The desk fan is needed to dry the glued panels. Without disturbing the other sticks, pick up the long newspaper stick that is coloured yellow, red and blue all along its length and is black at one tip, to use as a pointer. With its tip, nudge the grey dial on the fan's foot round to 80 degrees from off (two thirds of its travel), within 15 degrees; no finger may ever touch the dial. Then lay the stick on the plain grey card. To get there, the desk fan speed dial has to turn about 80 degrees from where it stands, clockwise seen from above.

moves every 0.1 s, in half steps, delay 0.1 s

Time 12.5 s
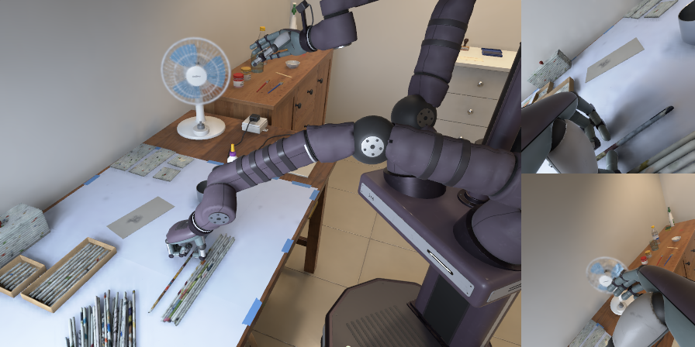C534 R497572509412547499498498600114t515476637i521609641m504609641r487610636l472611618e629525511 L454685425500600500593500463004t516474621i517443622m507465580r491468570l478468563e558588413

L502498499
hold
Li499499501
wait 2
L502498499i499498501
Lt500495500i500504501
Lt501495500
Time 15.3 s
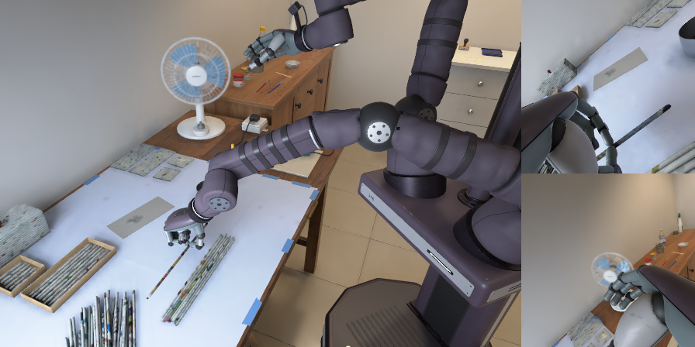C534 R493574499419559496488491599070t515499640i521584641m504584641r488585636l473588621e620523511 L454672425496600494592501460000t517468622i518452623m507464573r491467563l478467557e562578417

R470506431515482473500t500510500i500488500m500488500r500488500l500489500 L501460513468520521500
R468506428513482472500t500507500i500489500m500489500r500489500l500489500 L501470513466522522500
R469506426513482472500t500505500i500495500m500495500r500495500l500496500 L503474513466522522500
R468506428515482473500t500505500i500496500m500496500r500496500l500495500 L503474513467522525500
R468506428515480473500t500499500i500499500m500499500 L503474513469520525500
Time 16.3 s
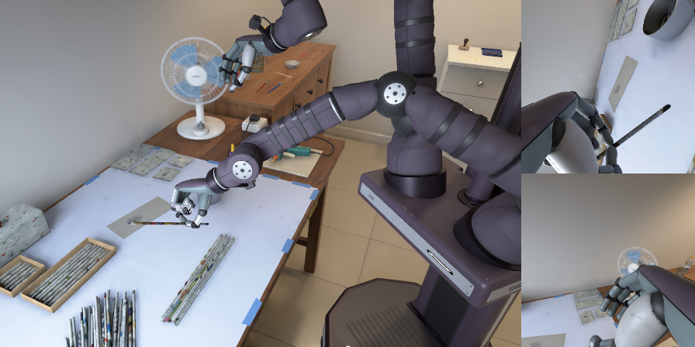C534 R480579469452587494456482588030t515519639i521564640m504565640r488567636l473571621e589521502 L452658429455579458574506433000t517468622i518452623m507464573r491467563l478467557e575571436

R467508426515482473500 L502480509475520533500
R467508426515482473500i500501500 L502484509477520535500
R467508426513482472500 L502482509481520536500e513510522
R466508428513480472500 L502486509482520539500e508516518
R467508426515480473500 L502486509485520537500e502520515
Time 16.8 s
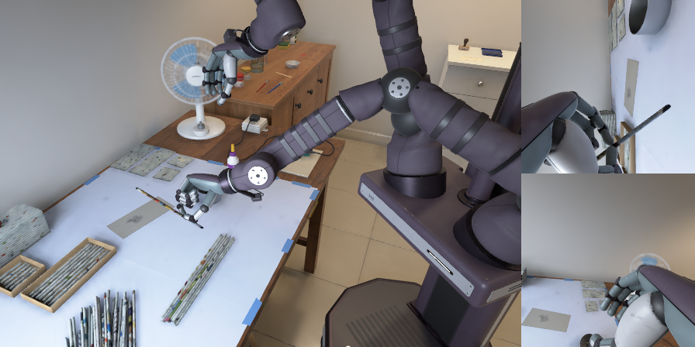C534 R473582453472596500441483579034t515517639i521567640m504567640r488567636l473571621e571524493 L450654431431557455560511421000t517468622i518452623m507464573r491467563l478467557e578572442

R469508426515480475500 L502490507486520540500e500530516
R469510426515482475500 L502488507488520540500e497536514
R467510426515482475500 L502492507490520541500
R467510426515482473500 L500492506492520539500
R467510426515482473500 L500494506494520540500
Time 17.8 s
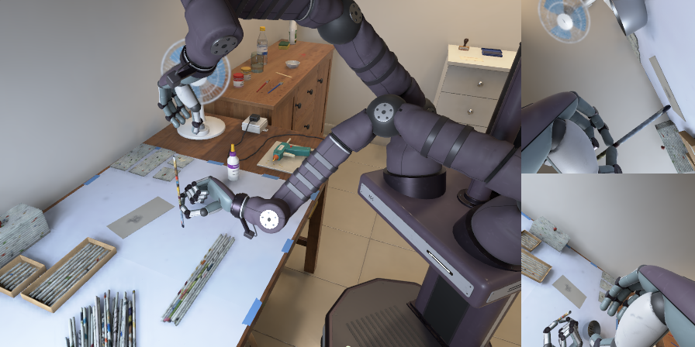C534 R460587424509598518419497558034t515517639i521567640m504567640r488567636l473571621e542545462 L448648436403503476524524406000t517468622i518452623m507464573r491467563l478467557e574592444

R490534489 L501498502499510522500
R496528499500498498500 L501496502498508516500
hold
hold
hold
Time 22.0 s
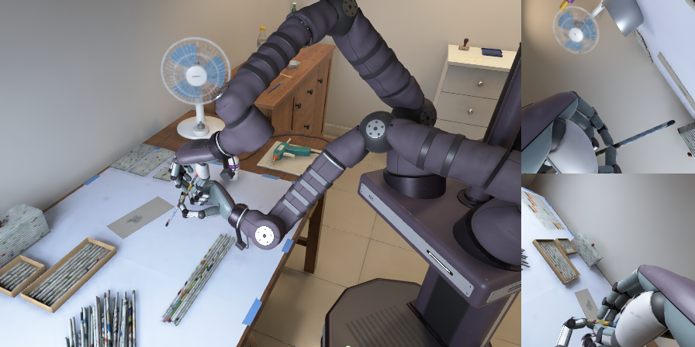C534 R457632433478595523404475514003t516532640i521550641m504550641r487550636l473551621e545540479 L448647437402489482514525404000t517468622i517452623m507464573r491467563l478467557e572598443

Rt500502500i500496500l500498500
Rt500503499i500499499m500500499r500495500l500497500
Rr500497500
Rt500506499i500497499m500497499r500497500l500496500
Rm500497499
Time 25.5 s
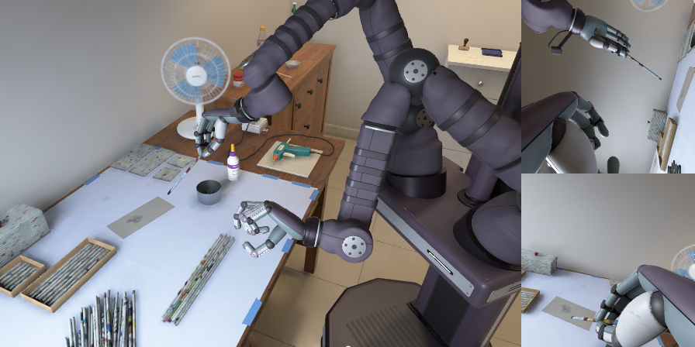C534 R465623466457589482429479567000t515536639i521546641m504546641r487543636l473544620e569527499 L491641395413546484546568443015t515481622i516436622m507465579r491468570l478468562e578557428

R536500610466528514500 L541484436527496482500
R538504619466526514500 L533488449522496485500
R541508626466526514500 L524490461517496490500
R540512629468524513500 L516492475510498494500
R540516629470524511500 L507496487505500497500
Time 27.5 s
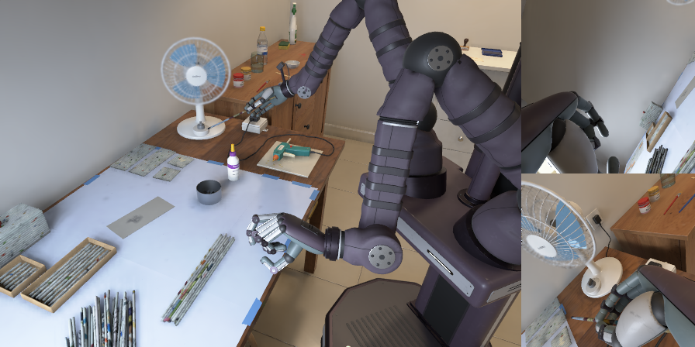C534 R492640575418546466480532593000t515536639i521546641m504546641r487543636l473544620e574534522 L498639384419557491555571456015t515481622i516436622m507465579r491468570l478468562e579548418

R513532614482516508500
R492534597486512505500
R476534579491508504500
R469530556
R470522538
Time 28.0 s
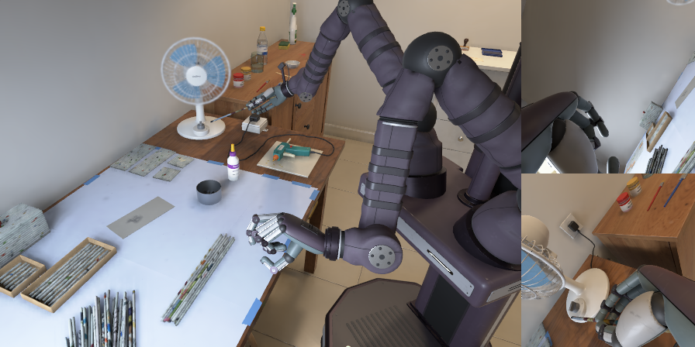C534 R490648595414539468485540590000t515536639i521546641m504546641r487543636l473544620e567546533 L498639384419557491555571456015t515481622i516436622m507465579r491468570l478468562e579549418

R481512520
hold
hold
hold
R498502500
R492506498500500502500
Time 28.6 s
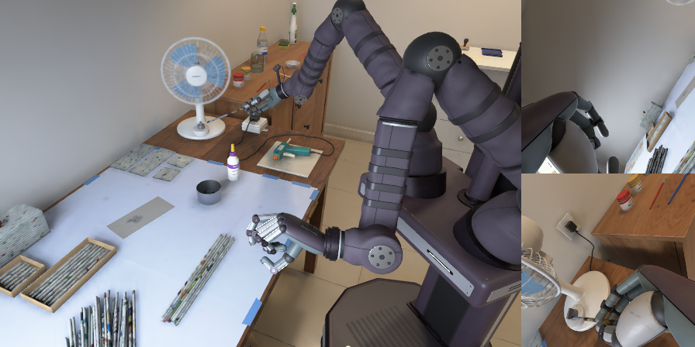C534 R487649598413539469486540590000t515536639i521546641m504546641r487543636l473544620e565549535 L498639384419557491555571456015t515481622i516436622m507465579r491468570l478468562e579548418

R486510497
R484510496
R486508497500498502500
R486506497
R488502497
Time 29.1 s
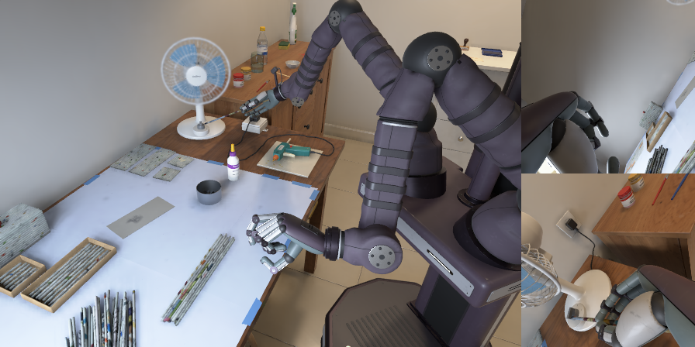C534 R484652597413538468485540590000t515536639i521546641m504546641r487543636l473544620e563552536 L498639384419557491555571456015t515481622i516436622m507465579r491468570l478468562e579548418

R490500498
R493498496
R495498497
R495498495
R495498497
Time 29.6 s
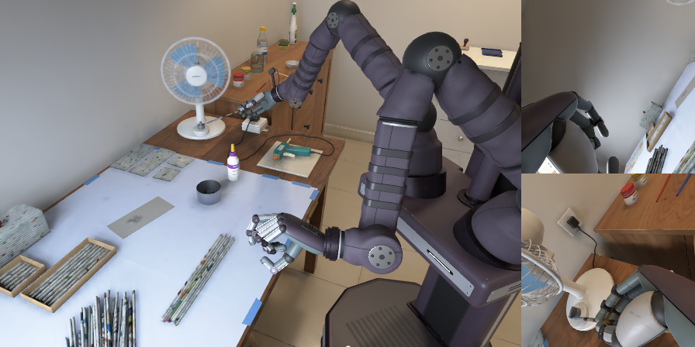C534 R482652597413538468485540590000t515536639i521546641m504546641r487543636l473544620e562553536 L498639384419557491555571456015t515481622i516436622m507465579r491468570l478468562e579548418

R495498497
R494498499
R493498496
R493498496
R493498496
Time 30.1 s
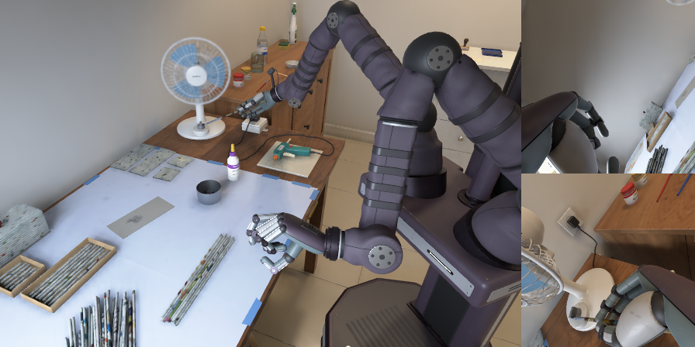C534 R481652597413538468485541590000t514536639i521546641m504545640r487543636l473544620e562553536 L498639384419557491555571456015t515481622i516436622m507465579r491468570l478468562e579548418

hold
hold
hold
hold
hold
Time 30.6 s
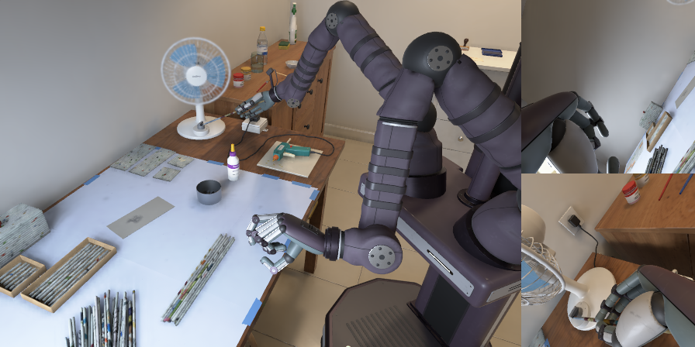C534 R480652597413538468484541590000t514536639i521546641m504545640r487543636l473544620e561553536 L498639384419557491555571456015t515481622i516436622m507465579r491468570l478468562e579549418

R501498488498510501500
R501498478495518503500
R499498463493528504500
R498496452491534502500
R494496443489540501500
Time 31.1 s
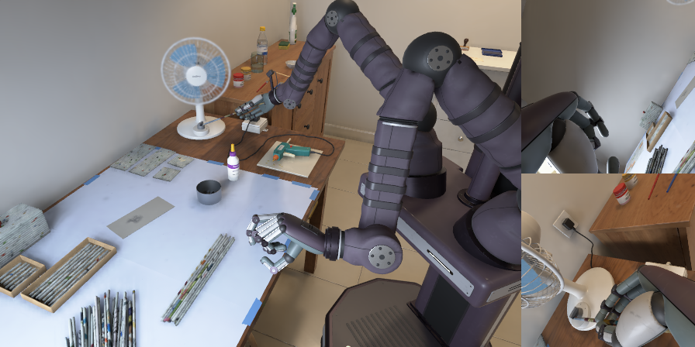C534 R480653592409536478496544590000t514536639i521545640m504545640r487543636l473544620e560550531 L498639384419557491555571456015t515481622i516436622m507465579r491468570l478468562e579548418

R492496440487542501500
R491498446489540503500
R491498454491534504500
R491498461493530502500
R490496465493526502500
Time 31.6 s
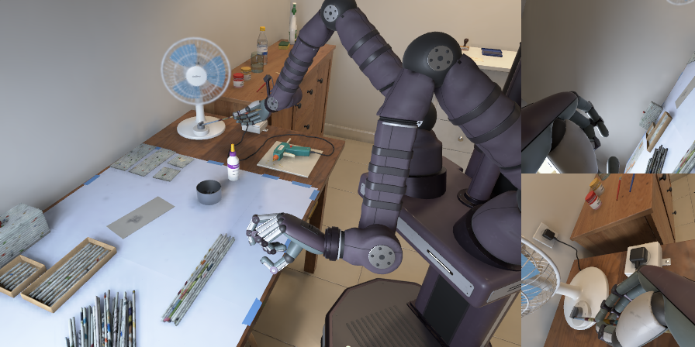C534 R478652583406534501519551584000t514536639i521546641m504545640r487543636l473544620e554545519 L498639384419557491555571456015t515481622i516436622m507465579r491468570l478468562e579548418

R488496466493526502500
R485496468493526502500
R485496468493528502500
R483496467493528502500
R483498467495526505500
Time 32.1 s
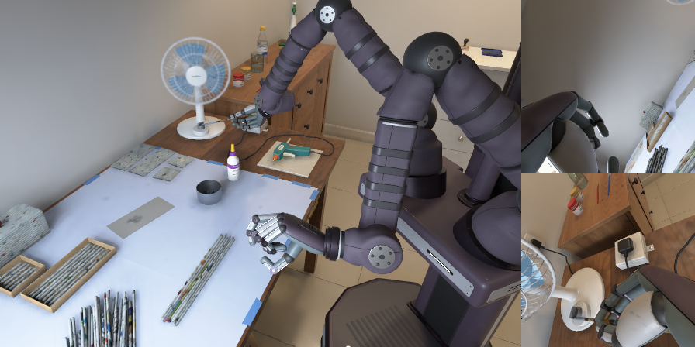C534 R475652577407533517534556576000t514536639i521546641m504545640r487543636l473544620e548544510 L498639384419557491555571456015t515481622i516436622m507465579r491468570l478468562e579548418

R483498469495526505500
R483496471495526505500
R479496470495528505500
R474496465492534506500
R465496458492540506500
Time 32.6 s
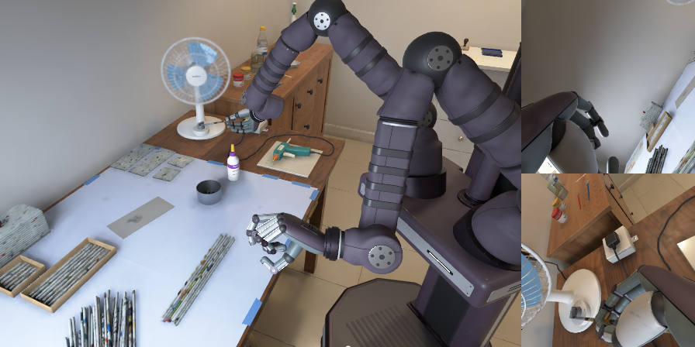C534 R471652571411531534546560565000t514536639i521546641m504545640r487543636l473544620e543546499 L498639384419557491555571456015t515481622i516436622m507465579r491468570l478468562e579548418

R461496457492542508500
R459496459492540508500
R463498466492536508500
R467498473494530507500
R480498483
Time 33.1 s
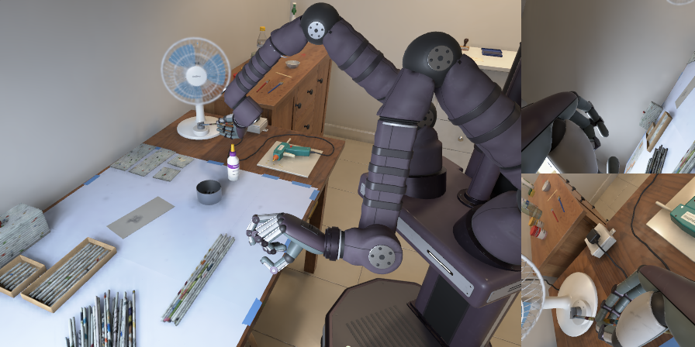C534 R463652564423529556559566546000t514536639i521546641m504545640r487543636l473544620e538549494 L498639384419557491555571456015t515481622i516436622m507465579r491468570l478468562e579548418

R492498492498508501500
hold
hold
hold
hold
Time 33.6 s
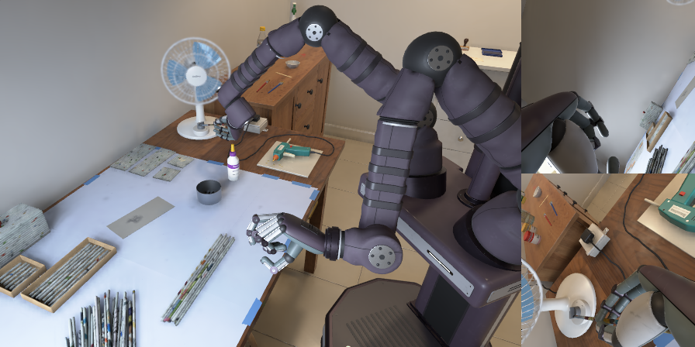C534 R462652563425530559560567543000t514536639i521546641m504545640r487543636l473544620e538550494 L498639384419557491555571456015t515481622i516436622m507465579r491468570l478468562e579548418

hold
hold
hold
hold
hold
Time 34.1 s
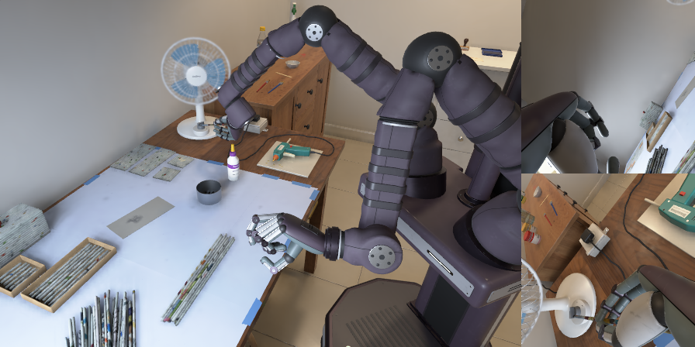C534 R462652563425529559560567543000t514536639i521546641m504545640r487543636l473544620e538550494 L498639384419557491555571456015t515481622i516436622m507465579r491468570l478468562e579548418

hold
hold
hold
hold
hold
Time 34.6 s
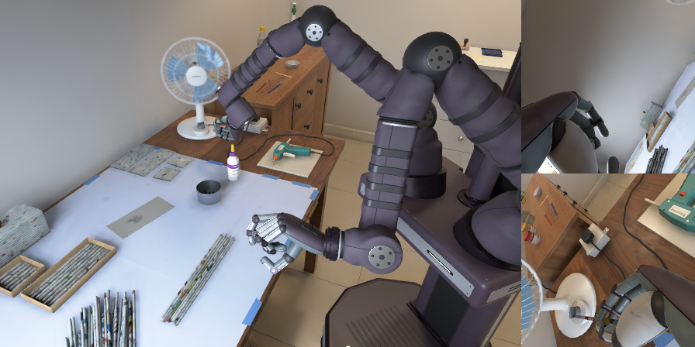C534 R462652563425529559560567543000t514536639i521546641m504545640r487543636l473544620e538550494 L498639384419557491555571456015t515481622i516436622m507465579r491468570l478468562e579548418

hold
hold
hold
hold
hold
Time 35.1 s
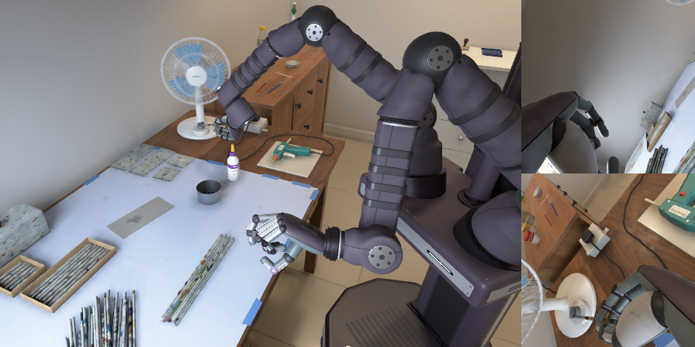C534 R462652563425529559560567543000t514536639i521546641m504545640r487543636l473544620e538550494 L498639384419557491555571456015t515481622i516436622m507465579r491468570l478468562e579548418

hold
hold
hold
hold
hold
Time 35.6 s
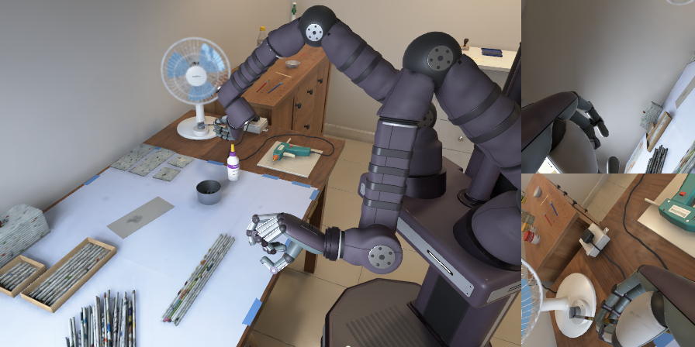C534 R462652563425529559560567543000t514536639i521546641m504545640r487543636l473544620e538550494 L498639384419557491555571456015t515481622i516436622m507465579r491468570l478468562e579548418

hold
hold
hold
hold
hold
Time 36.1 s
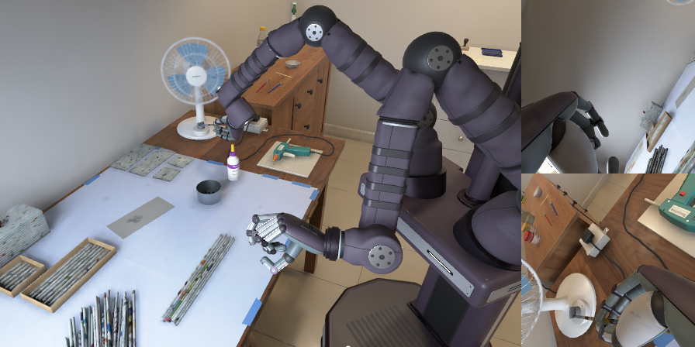C534 R462652563425529559560567543000t514536639i521546641m504545640r487543636l473544620e538550494 L498639384419557491555571456015t515481622i516436622m507465579r491468570l478468562e579548418

hold
hold
hold
hold
hold
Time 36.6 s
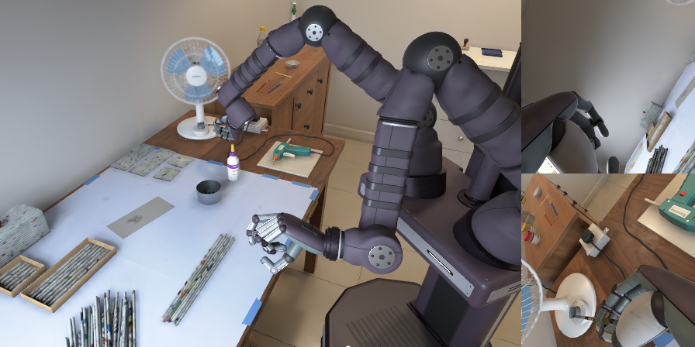C534 R462652563425529559560567543000t514536639i521546641m504545640r487543636l473544620e538550494 L498639384419557491555571456015t515481622i516436622m507465579r491468570l478468562e579548418

hold
hold
hold
hold
hold
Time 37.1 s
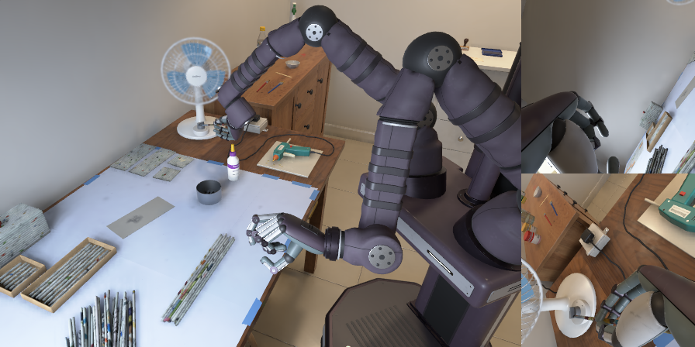C534 R462652563425529559560567543000t514536639i521546641m504545640r487543636l473544620e538550494 L498639384419557491555571456015t515481622i516436622m507465579r491468570l478468562e579548418

hold
hold
hold
hold
hold
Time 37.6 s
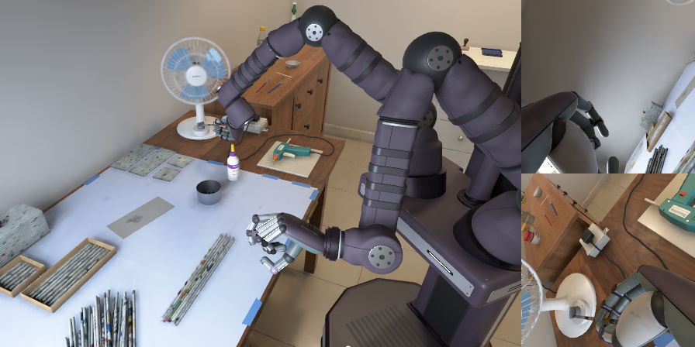C534 R462652563425529559560567543000t514536639i521546641m504545640r487543636l473544620e538550494 L498639384419557491555571456015t515481622i516436622m507465579r491468570l478468562e579548418

hold
hold
hold
hold
hold
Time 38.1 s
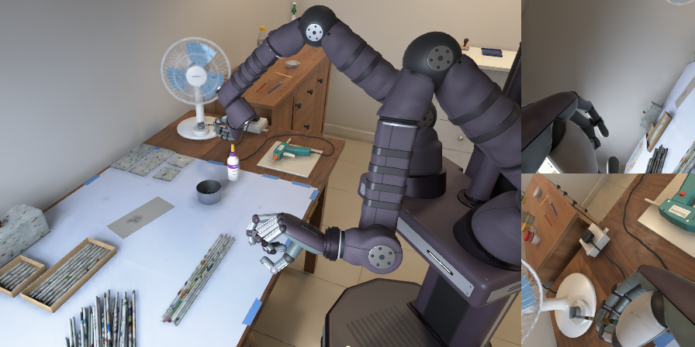C534 R462652563425529559560567543000t514536639i521546641m504545640r487543636l473544620e538550494 L498639384419557491555571456015t515481622i516436622m507465579r491468570l478468562e579548418

hold
hold
R499496498
R497494497
R494494499
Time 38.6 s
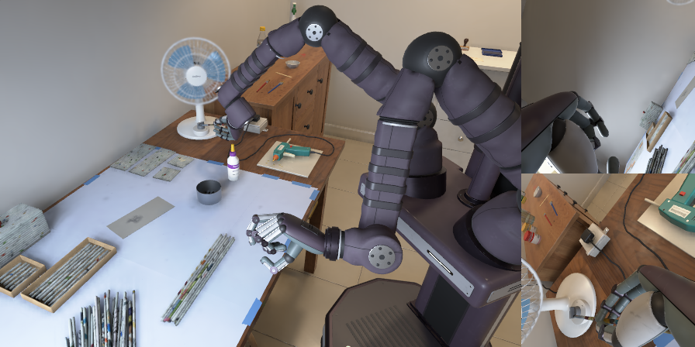C534 R461652563425530559560567543000t514536639i521546641m504545640r487543636l473544620e538550494 L498639384419557491555571456015t515481622i516436622m507465579r491468570l478468562e579548418

R496494501
R497496503
R497496505
R497498505m500499500r500503500l500504500
R497498505
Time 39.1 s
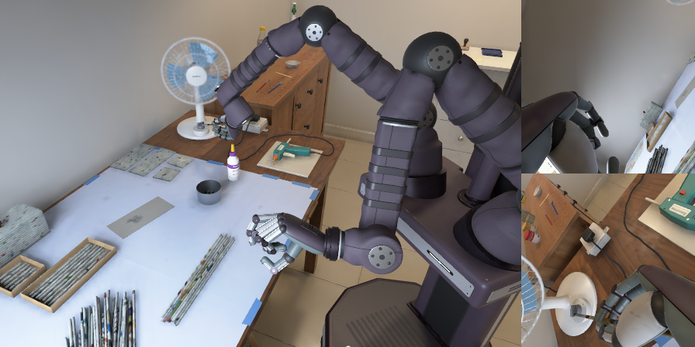C534 R460651563425530559560567543000t514536639i521546641m504545640r487543636l473545620e538550495 L498639384419557491555571456015t515481622i516436622m507465579r491468570l478468562e579548418

R496498507r500503500
hold
R500500508r500497500l500497500
R500500508
R502500509502502500500
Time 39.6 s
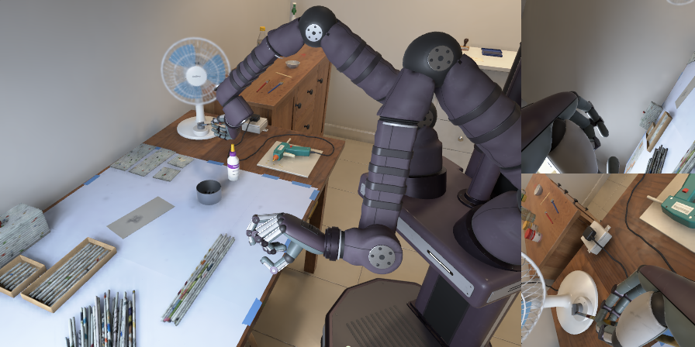C534 R459651563424529558560567544000t514536639i521546640m504543640r487544636l473546620e537551495 L498639384419557491555571456015t515481622i516436622m507465579r491468570l478468562e579548418

hold
R503500505
hold
hold
hold
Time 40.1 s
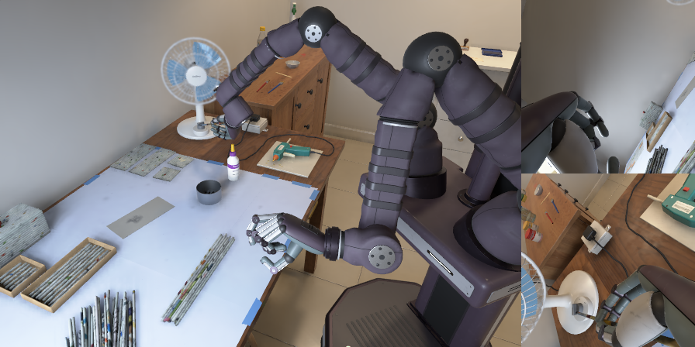C534 R459651563424529558559568544000t514536639i521546640m504543640r487543636l473545620e537551495 L498639384419557491555571456015t515481622i516436622m507465579r491468570l478468562e579548418

hold
hold
hold
R502498507
hold
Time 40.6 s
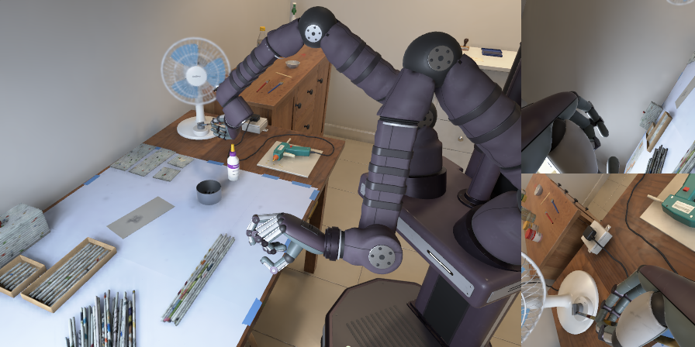C534 R459651563424529558559568544000t514536639i521546640m504543640r487543636l473545620e537551495 L498639384419557491555571456015t515481622i516436622m507465579r491468570l478468562e579548418

hold
hold
hold
hold
hold
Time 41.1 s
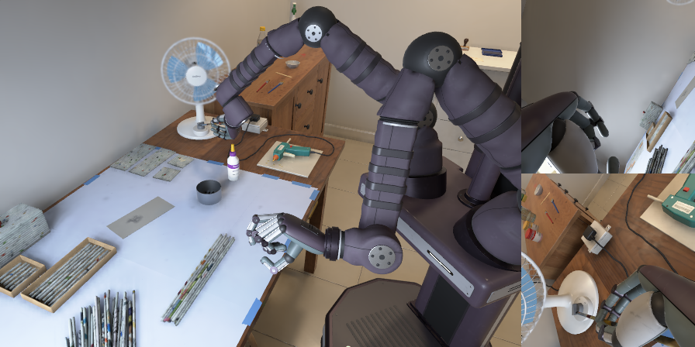C534 R459651563424529558559568544000t514536639i521546640m504543640r487543636l473545620e537551495 L498639384419557491555571456015t515481622i516436622m507465579r491468570l478468562e579548418

hold
hold
hold
hold
hold
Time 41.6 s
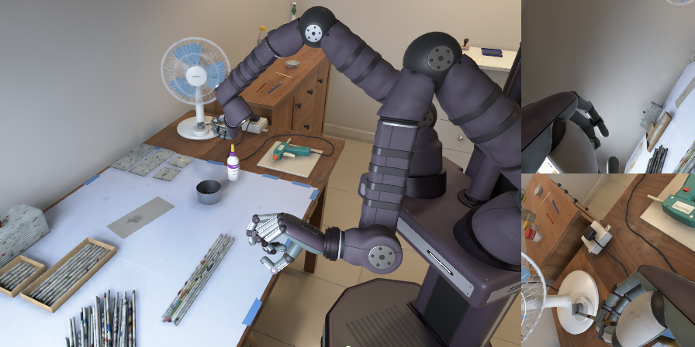C534 R459651563424529558559568544000t514536639i521546640m504543640r487543636l473545620e537551495 L498639384419557491555571456015t515481622i516436622m507465579r491468570l478468562e579548418

hold
hold
hold
hold
hold
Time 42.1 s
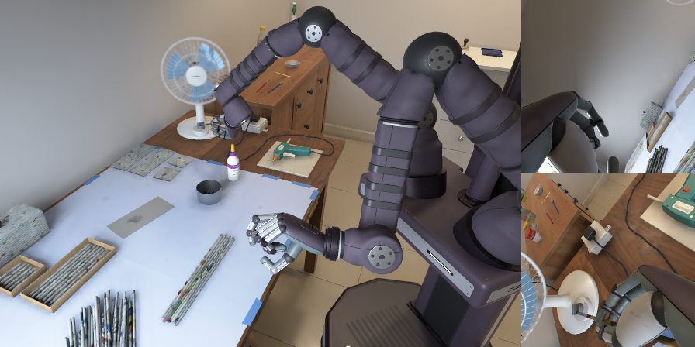C534 R459651563424529558559568544000t514536639i521546640m504543640r487543636l473545620e537551495 L498639384419557491555571456015t515481622i516436622m507465579r491468570l478468562e579548418

hold
hold
hold
hold
hold
